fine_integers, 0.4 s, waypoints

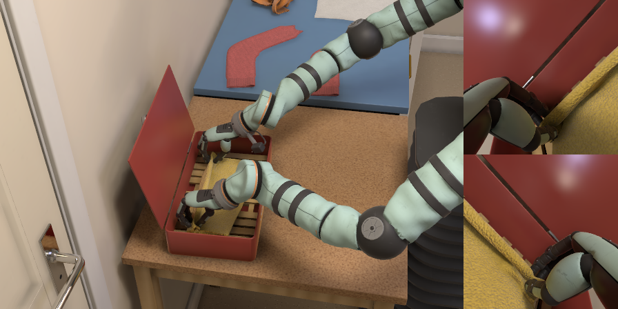R 631 6 43, 24 2 -97, 97 6 24, 7, tips 13 28 103, 18 46 105, 4 49 106. L 621 216 43, 24 2 -97, -97 -6 -24, 7, tips 13 -26 104, 18 -46 105, 4 -47 104. Base. Camera 303 1125 1039, 18 -74 -65, -98 -21 -4
63124,583,4261,20317,21578,2648,711,1301,2793,10326,1826,4638,10498,370,4889,10564,62078,21633,4294,-21507,20247,-2430,701,1261,-2648,10373,1822,-4554,10510,355,-4665,10444,0,0,0

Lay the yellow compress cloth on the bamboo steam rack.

63190,574,4120,20301,21583,2640,3523,1227,1247,10396,1722,6181,10544,370,6189,10464,62060,21673,4103,-21488,20254,-2431,3490,1263,-1290,10393,1765,-6092,10450,349,-6110,10500,0,-4,0
